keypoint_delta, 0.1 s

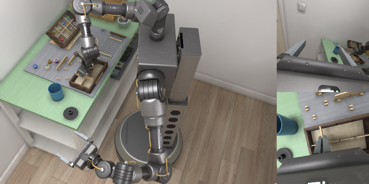R -293 1317 1019, -37 91 16, 39 0 92, 3. L -258 1116 473, -83 7 55, 54 -7 84, 110. Base. Camera 1401, 4 83 56, 100 -4 0

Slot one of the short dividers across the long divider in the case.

R500503501501500504497500495 L500500500 B500500500
